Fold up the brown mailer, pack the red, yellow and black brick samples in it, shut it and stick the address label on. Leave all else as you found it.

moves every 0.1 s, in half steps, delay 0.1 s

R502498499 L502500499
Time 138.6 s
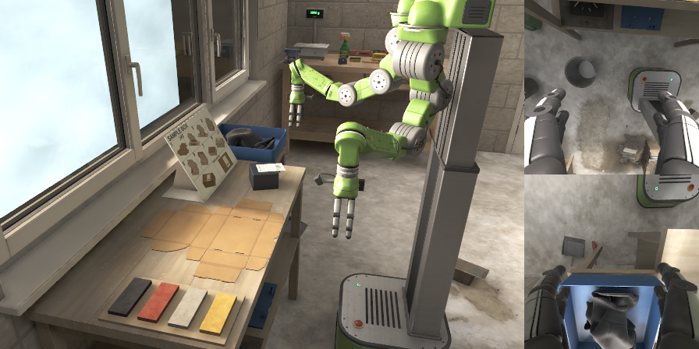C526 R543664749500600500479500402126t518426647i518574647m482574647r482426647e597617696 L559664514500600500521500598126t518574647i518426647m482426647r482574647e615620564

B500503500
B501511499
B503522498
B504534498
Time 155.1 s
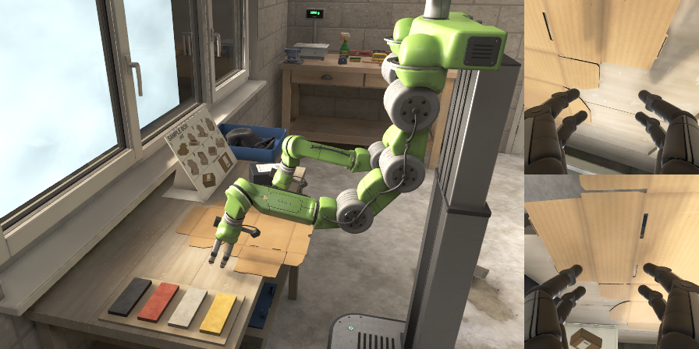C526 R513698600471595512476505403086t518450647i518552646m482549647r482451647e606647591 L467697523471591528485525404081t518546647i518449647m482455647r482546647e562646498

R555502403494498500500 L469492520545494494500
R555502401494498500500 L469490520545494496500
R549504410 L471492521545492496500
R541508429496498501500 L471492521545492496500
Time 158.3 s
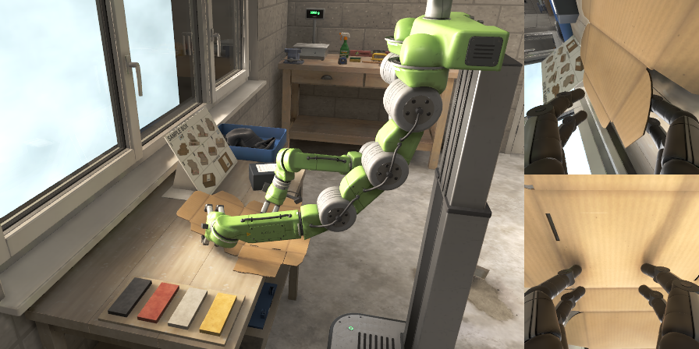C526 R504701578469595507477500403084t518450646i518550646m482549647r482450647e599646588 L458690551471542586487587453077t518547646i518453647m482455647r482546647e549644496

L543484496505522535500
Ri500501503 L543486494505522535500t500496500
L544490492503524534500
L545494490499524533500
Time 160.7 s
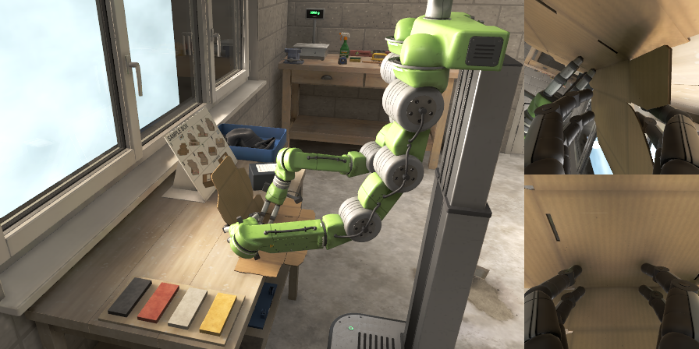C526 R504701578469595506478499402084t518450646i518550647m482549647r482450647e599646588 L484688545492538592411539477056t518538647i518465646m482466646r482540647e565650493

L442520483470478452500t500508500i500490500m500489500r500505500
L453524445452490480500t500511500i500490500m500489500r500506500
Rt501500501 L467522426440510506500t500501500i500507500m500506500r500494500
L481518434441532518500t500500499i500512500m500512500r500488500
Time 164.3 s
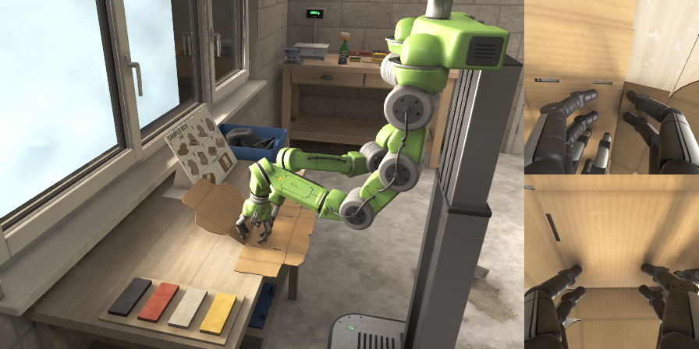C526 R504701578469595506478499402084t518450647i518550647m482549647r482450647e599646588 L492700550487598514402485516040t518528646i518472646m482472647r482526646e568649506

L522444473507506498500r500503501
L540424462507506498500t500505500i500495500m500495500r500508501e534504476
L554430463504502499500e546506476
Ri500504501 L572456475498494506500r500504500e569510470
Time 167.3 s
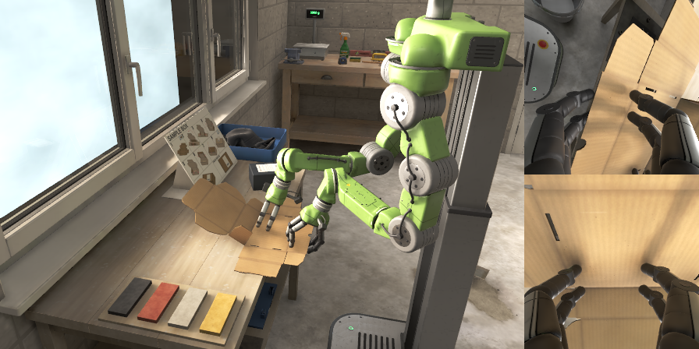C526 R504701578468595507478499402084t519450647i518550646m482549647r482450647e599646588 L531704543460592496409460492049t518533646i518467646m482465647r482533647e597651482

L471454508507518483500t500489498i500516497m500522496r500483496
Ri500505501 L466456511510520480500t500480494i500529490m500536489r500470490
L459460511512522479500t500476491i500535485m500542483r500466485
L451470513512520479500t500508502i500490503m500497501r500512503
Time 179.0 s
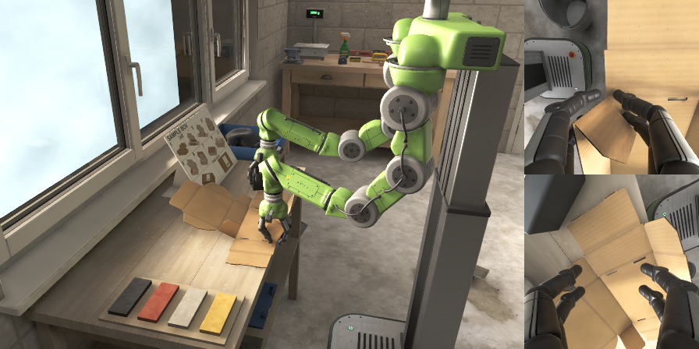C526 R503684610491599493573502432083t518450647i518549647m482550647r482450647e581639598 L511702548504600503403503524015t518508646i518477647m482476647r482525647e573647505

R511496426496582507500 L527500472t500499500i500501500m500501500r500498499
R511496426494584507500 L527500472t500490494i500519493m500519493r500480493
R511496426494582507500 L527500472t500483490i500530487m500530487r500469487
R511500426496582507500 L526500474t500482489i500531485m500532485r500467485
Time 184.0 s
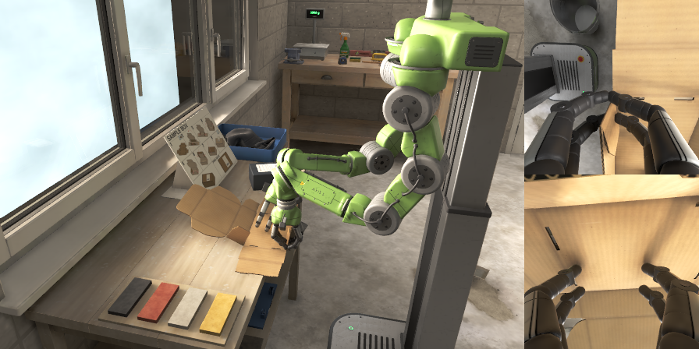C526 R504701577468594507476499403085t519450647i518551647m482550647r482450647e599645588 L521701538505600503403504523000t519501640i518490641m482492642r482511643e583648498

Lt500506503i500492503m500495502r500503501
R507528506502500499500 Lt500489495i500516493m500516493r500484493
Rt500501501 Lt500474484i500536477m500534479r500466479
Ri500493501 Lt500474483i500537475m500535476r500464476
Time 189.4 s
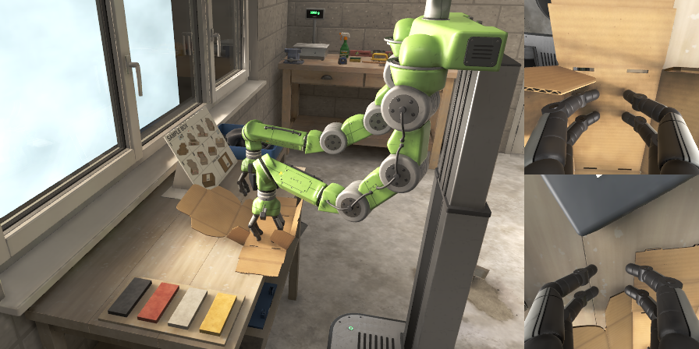C526 R491699624499600493596499473040t518472646i518528647m482527647r482472646e566634605 L504703553501600500402501518033t519523646i518475646m482475646r482524646e567645510

R499506498 L507518498t499505502i500500502r500504502
R496518499 L507516498t500504502
R496526501 L505512497m500499501
R500524500 Li500499501
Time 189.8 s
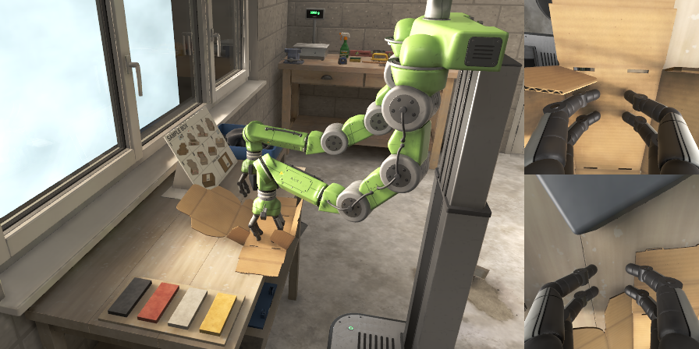C526 R491700624498600493596500473040t518472646i518528647m482527647r482472646e566635605 L504703553501600500402501518033t518525647i518476647m482476647r482524646e567645509

R504516499
R518510497 Lr500504502
R528508498 Li500498501
R532508497
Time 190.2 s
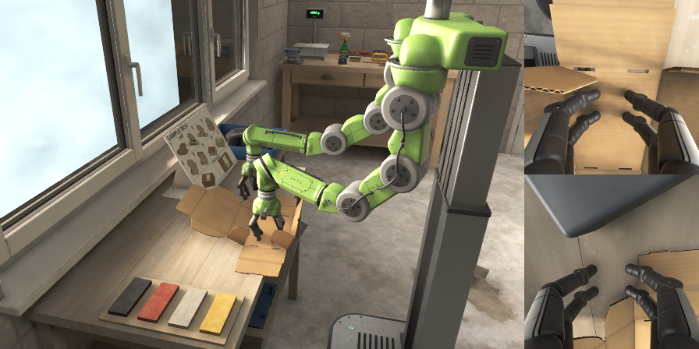C526 R492703624498600494596500473038t518472646i518526646m482527647r482472646e566636605 L504702553501600500402501518033t518525647i518476647m482475647r482524647e567645509

R528504498i500504501 Lm500498500r500505501
R519494499m500501500 L505514497
R510486501i500507501 Lt501504500i500498500m500499500r500506501
Ri500507502m500502500 Lr500506501
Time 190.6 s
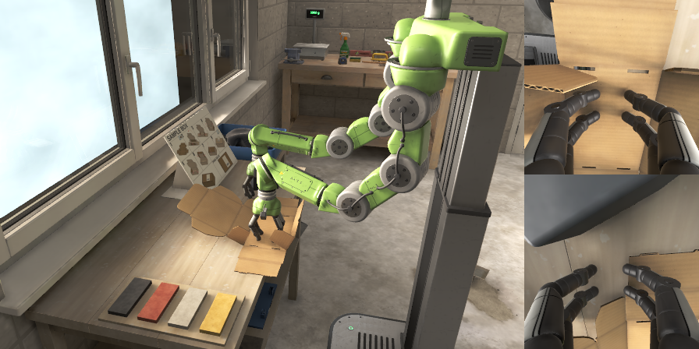C526 R497703624498600494596501473036t518472646i518524646m482526647r482472646e571638604 L504702553501600500402501519033t518525647i518476647m482475647r482524647e567645509

Ri500502501m500501500 Li500497500
R501498498501500498500i500499500
Lt500502501r500506502
hold
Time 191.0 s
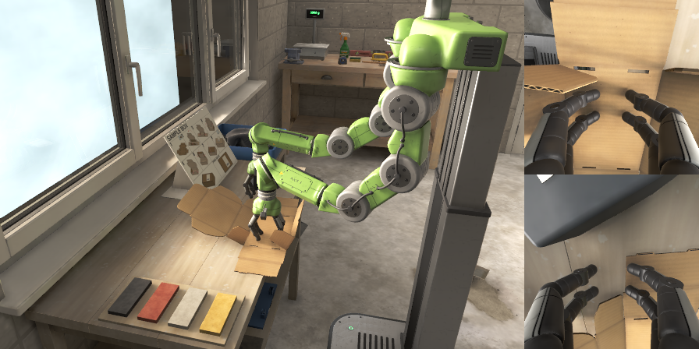C526 R497701624498600493596500473042t518472646i518530647m482528647r482472646e572638604 L504703553501600500402501519035t519526646i518475646m482474647r482524646e567645509

R497502497500502500500 L505516497t500499500i500502500m500504499r500499500
R491506493500506500500 L505522497t500494499i500509498m500509498r500493498
R488508484500506500500 L505526497499500498500t500492498i500512497m500513497r500489497
R488506463 Lm500509497
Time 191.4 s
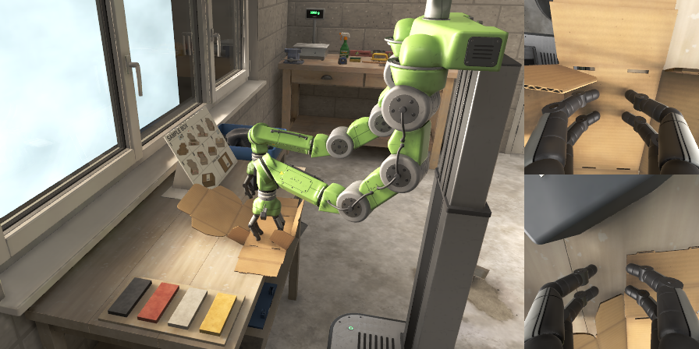C526 R497702623498600494596500471040t518472646i518529647m482528647r482472646e571637604 L504703553500600500402500519035t519526646i518474646m482477646r482523646e567645509

R495500451497502503500 L509526496t500495499i500505499m500503499r500497499
R509492453491500510500 Lt500498501i500498501m500497501r500503501
R526484462485498516500 Lt499504503i500489503m500489503r500512503
R536478469483498524500 Lt499505504i500487504m500487504r500513504
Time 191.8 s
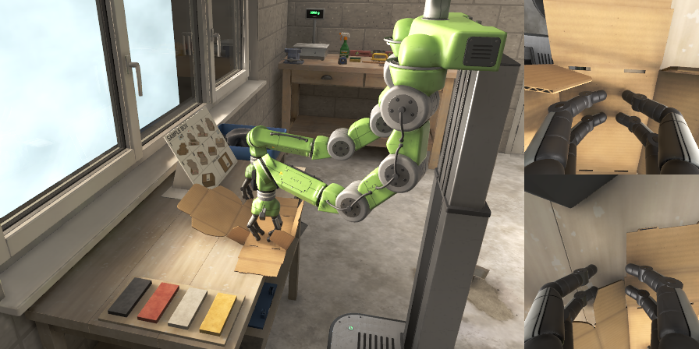C526 R495702615496600491595502470040t518472646i518528647m482528647r482472646e573639601 L503703553499600500402499519020t519521644i518485644m482485643r482515644e567645510

R541476466484498529500 Li500486504m500486504r500514504
R537478459490498528500r500502501 L512524495t499505503i500487503m500487503r500512503
R529484450495498524500 Lt499505502i500487503m500487503r500512502
R517492442500498515500r500504500 Lt499505502m500488503r500511502
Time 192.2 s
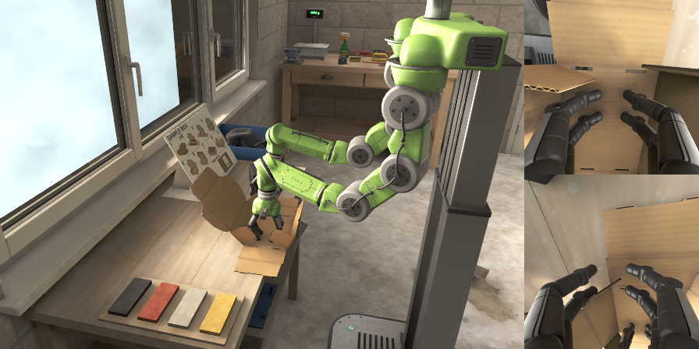C526 R502697609479596482594515470040t518472646i518528647m482528647r482470646e590645597 L503703553499600500402499518028t519523646i518479645m482479645r482522646e567645510

R503500440505500505500 Li500489503
R489508445507502496500r500505499 Li500489503m500489503
R480512453509502492500 Lt499506502
R477516462510502488500 Li500489503r500507502
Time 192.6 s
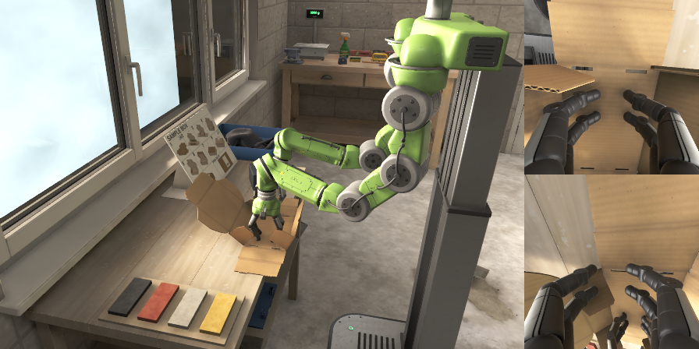C526 R504696596472595484593523470040t518472646i518528647m482528647r482473647e597646593 L503703553499600500402499518031t519523647i518476646m482476646r482527646e567645510

R477520471508502488500 Lr500506502
R477522477508502488500r500499500 Lt499507501i500489502
R482518484509502490500 Lr500505502
R490510493
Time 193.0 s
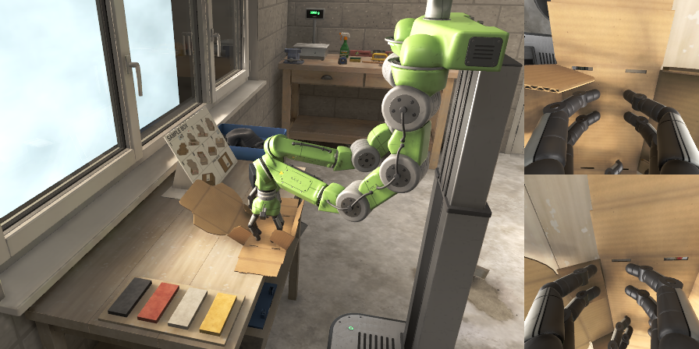C526 R500700589480598491594517470040t518472646i518528647m482528647r482475646e589645592 L503703553500600500402500518032t518524647i518476646m482475646r482527646e567645510

R508490500501498498500r500497501 Lt500506501i500489502r500505502
R534452512494494498500r500497501 Lr500504502
R555422520490492499500r500497501e541500508 Li500489503m500490503
R570422524490492497500
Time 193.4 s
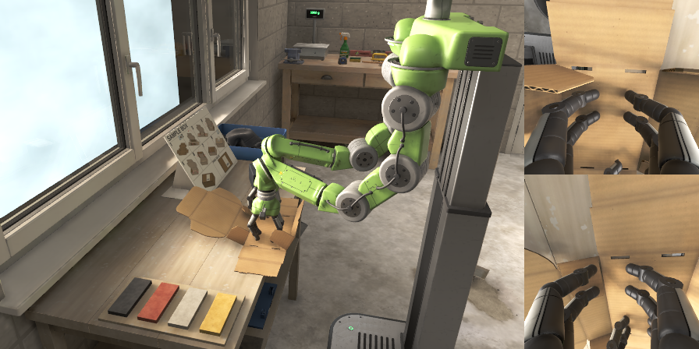C526 R501697589482598492595515471040t518472646i518528647m482528647r482473647e589644591 L503703553500600501402500518035t518526647i518474646m482475646r482526646e567645510

R581444529491492489500r500499500
R593478537491494479500 Lt501503501r500504502
R602502542493496473500
R606512543494496471500r500501500 Lt501502501r500503502
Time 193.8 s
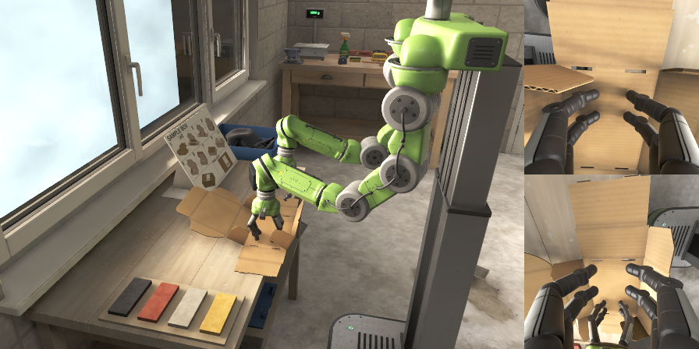C526 R516685594487598485596509475040t518472646i518528647m482528647r482471647e599643593 L503703553500600501402500518037t518527647i518475646m482475647r482526647e566645510

R592520541495496476500 Lt500501501
R558540531 Li500490503
R522556519501498496500t500504500i500495500m500495500r500505500 Lt500500501
R495562511503498505500t500505500r500506500 Li500491502m500491502
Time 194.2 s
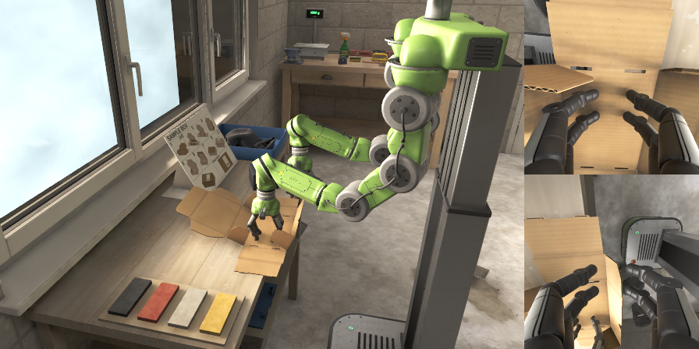C526 R537690603504598481597492478040t518472646i518528647m482528647r482472647e607642592 L503702553500600501402500519037t518527647i518474647m482474647r482526647e566645510

R475550507502500507500i500495500m500495500 Lt500499500r500503501
R456520508503504505500t500506499i500491498m500491498r500509498
R445494505501506504500t500501500i500499500m500499500r500502500 Lt500499500r500503501
R439486495495508503500t500503499i500495498m500494498r500506498 Lt500498499i500492502
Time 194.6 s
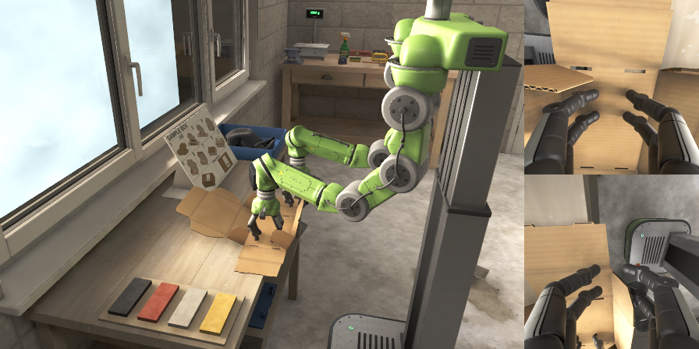C526 R533699605501598482597495477028t518478646i518522646m482523647r482479647e605646593 L503702553500600500402500519037t519527648i518474647m482474647r482526647e566645510

R445490480491510502500t500500501i500501501m500499500r500498501
R456496465487514502500m500498500 Lt500497499m500492501
R478500460485516502500m500498500r500497501 Lt500499500r500502501
R510504478492516500500
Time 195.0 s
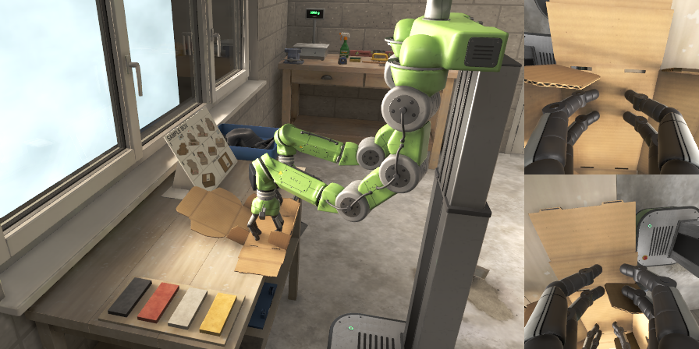C526 R521698601498597477595494470025t518479647i518520646m482523647r482481646e596644595 L503702553500600500402500519035t519525647i518474647m482474647r482526647e566645510

R537506496497514497500t500496500i500504500m500502500r500495500 Li500493502m500493502
R550506506499512496500t500494500i500506500m500506500r500494500 Lm500494502
R553506505503508497500m500508501
R550502493509500498500m500507501r500497500 Lm500495502
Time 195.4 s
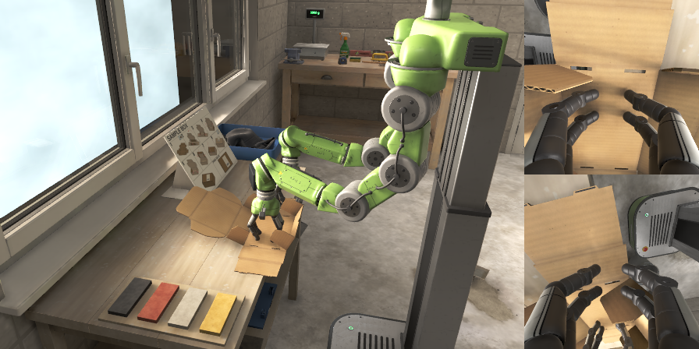C526 R525698598497596473592492462029t518477647i518522647m482521646r482477647e602645594 L503703553500600500402500519035t519525647i518474647m482473647r482526647e566645510

R537498479515490498500m500504500 Lr500501501
R513496462521476498500m500500499r500499500 Li500494502
R491494452521470500500t500502499i500498499m500498499r500502499 Lm500495502
R483494449517476499500t500507498i500490498m500489498r500511498 Lm500495502
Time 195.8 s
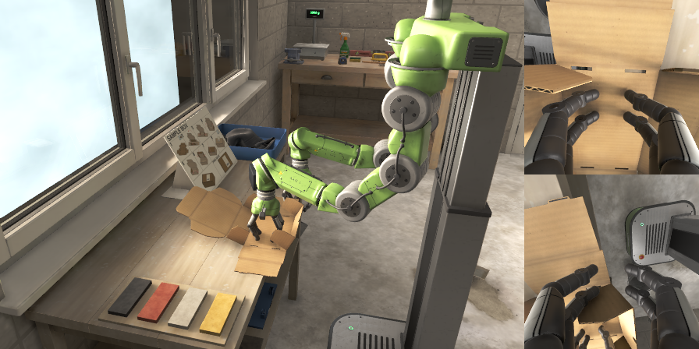C526 R534698596499598481593494464037t518473647i518527647m482528647r482473647e609645591 L503703553500600500402500519035t519525647i518474647m482474647r482526647e566645510

R487496451513486498500t500514495i500480493m500480494r500521493 Lr500500501
R490498454511494497500t500520493i500472489m500471489r500529488 Lm500496501
R492498462509498498500
R494500477t500513496i500482493m500479491r500519492
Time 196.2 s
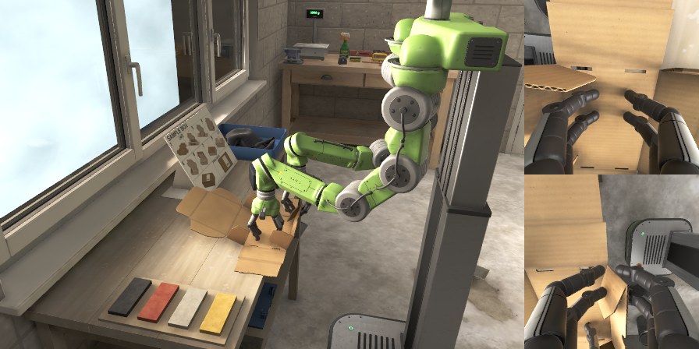C526 R532698586502600494597497478014t518484643i518513643m482517644r482485644e607645590 L503703553500600500402500519035t519525647i518474647m482474647r482526647e566645510

R494502486t500508498i500483493r500520492 Lm500497501r500500501
R493504488i500482492m500482492r500522490 Lm500498502
R492506485t500508496i500481490m500481491r500523489
R492508485t500509495i500480489m500480489r500524487 Li500494503m500499502
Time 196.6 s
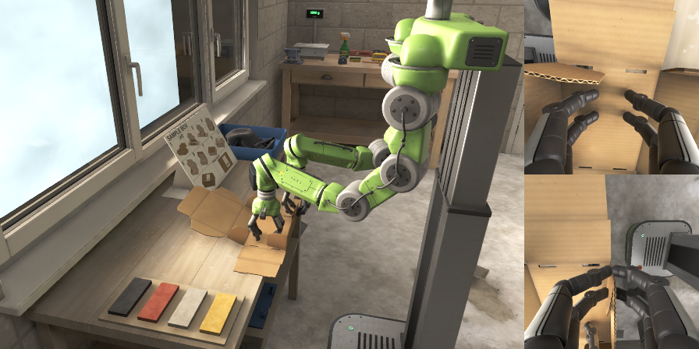C526 R532697584502600498597497477000t518495641i518507642m482508642r482489642e606644590 L503703553500600500402500519035t519525647i518474647m482473646r482526646e567645510

Ri500479489m500479489r500525487 Lt500499499r500499501
R492510483t500510495i500478488m500478488r500526486 Li500494502
Rt500506496i500486493m500486493r500517492 Li500494502m500499502
R496506484496498501500t500501499i500497499m500498499r500503499 Lm500499501r500498501
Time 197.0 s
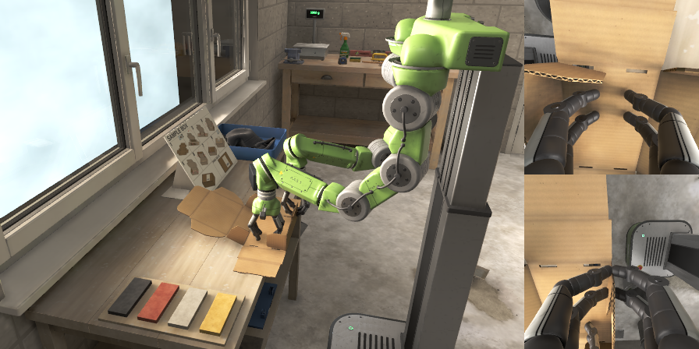C526 R531697584502600498597497477000t519495641i518507641m482507641r482489642e605644590 L504702553500600500402500519033t519525646i518475647m482474647r482526647e566645510

R498502487t500499500i500501500m500501500r500499500 Lt500501501
R497498489494500500500t500499500i500501500m500502500r500499500
R501486498 Lm500500501r500498501
R506464514496500501500t500499500i500499499 Lr500498501
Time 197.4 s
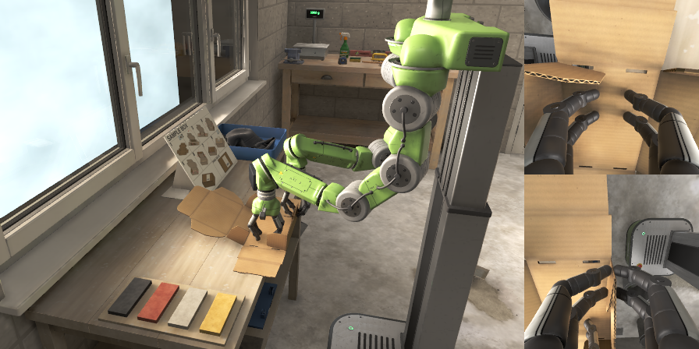C526 R531697583502600496598497478000t519493641i518510642m482509642r482487643e606644590 L504702553501600500402501519034t519525646i518475647m482474647r482526647e566645510

R509448526493500502500t500495501i500503500m500503500r500496500
R509444534491502502500t500484504i500514502m500515503r500486502 Lm500501501
R506454543490512497500t500481504i500519503m500522503r500479502 Lm500502501
R504474559488536490500t500484503i500516503m500517503r500486502
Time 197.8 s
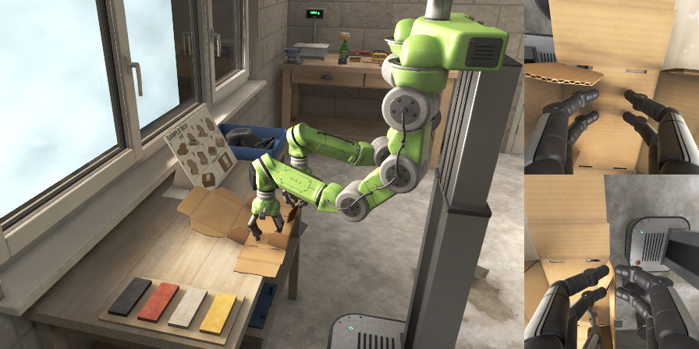C526 R533688586500600491597498477011t519487643i518514643m482515643r482482644e608642591 L503702553501600500402501519035t519525647i518474647m482473647r482525647e566645510

R502492573487558486500t500491502i500509502m500508502r500494502e483486510 Li500495501m500502500
R502500582485568485500r500500501
R504504582487566486500 Lm500503500r500498500
R512508582489558487500
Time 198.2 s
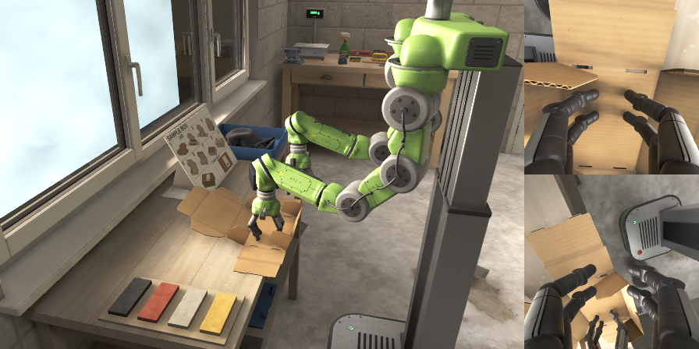C526 R534684600503598480582487445043t519471646i518529646m482531646r482469646e605638593 L503702553501600501402500519035t519525647i518474647m482473647r482525647e566645510

R524516582493544490500
R541526582497522495500t500499500 Li500496502m500504500
R545528567501506498500 Lr500497501
R529518537 Lm500505500
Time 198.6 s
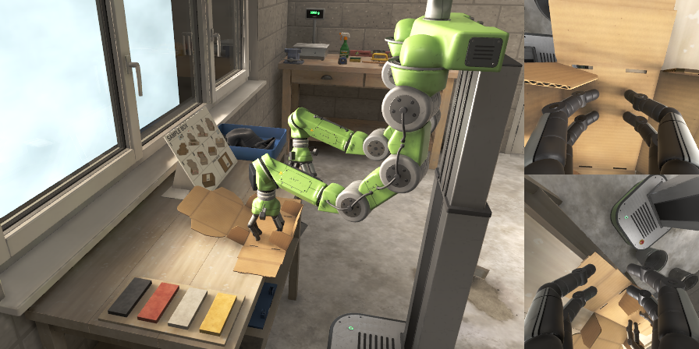C526 R539687618502596473560477423044t519470647i518530646m482531647r482469646e603637596 L504703553500600501402500519035t519525647i518474647m482473647r482526647e567645510

hold
hold
Lm500505500
R498500499500500500500 Lr500497500
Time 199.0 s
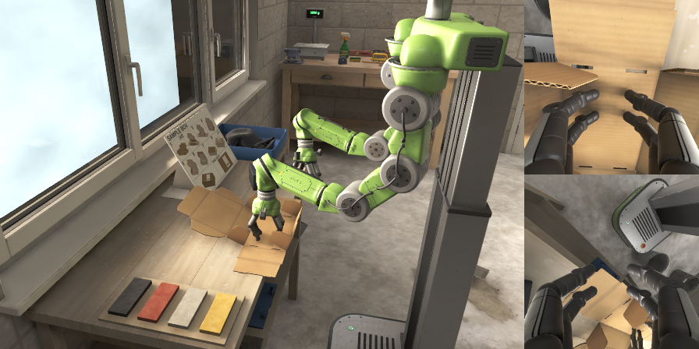C526 R543689623502596473559477423044t519469647i518530646m482531647r482469646e604638596 L504702553500600501402500519035t519525647i518475647m482474647r482526647e567645510

R500502500 Lt500499499
R511526505500502500500 Li500496501m500506499r500496500
R523556509500504500500
R523568509
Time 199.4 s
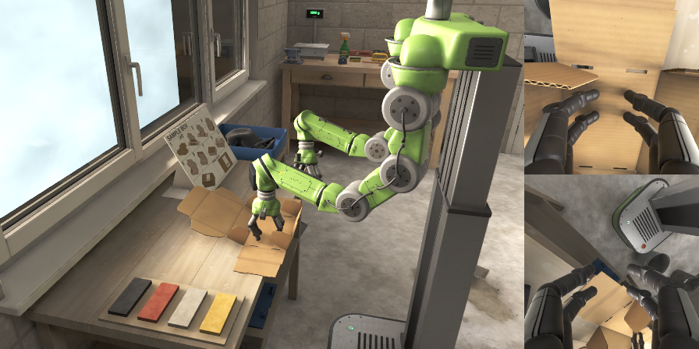C526 R545693623502596473559477422045t519469647i518530646m482531647r482469646e605639596 L504703553501600500402500519034t519524646i518475646m482474647r482526646e566645510

R512562503 Lt500501501i500497502m500505500
R504554501 Lm500502500
R499550498
R494534484 Lm500500501
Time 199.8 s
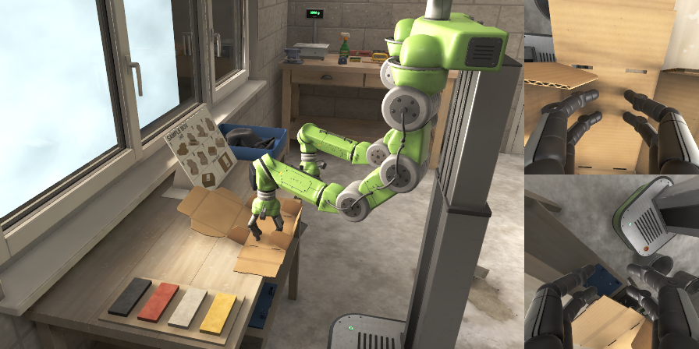C526 R547706624502596473558477422045t519469647i518530646m482530647r482469646e607644595 L503703553500600500402500519035t519525646i518474646m482478646r482525646e567645510

R489510466
R487480465 Li500498502m500499501r500496501
R491456474 Lm500498500
R493438481496488505500
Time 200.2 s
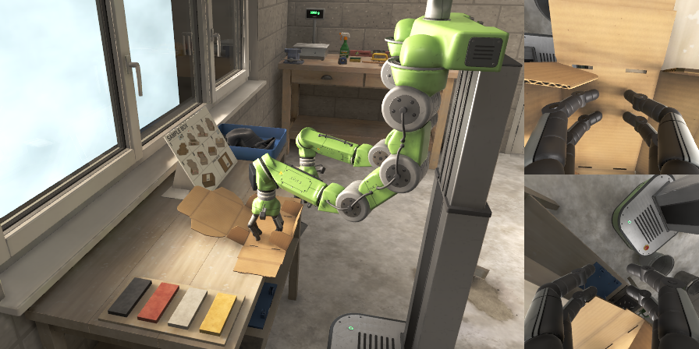C526 R545706618502596474558478422045t519469647i518530646m482530647r482469646e608645593 L503703553500600500402500519034t519525647i518474646m482478646r482525646e567645510

R494432484493470510500 Lm500497500
R492438485493452517500 Lm500497501
R491452487494442521500r500503500 Li500499502m500497501
R489462488493438525500r500503500 Lm500497501
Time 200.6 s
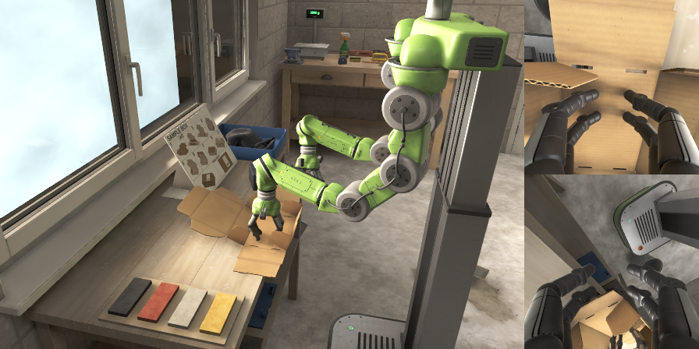C526 R544694616500596471573481434045t519469647i518530646m482530647r482468646e609641593 L503703553500600500402500519034t519525647i518474646m482477646r482525646e567645510

R488468490492438527500 Lt500501500
R472472488495446526500e485508508 Lm500496501e505504497
R452474484495456524500
R436476484496474515500
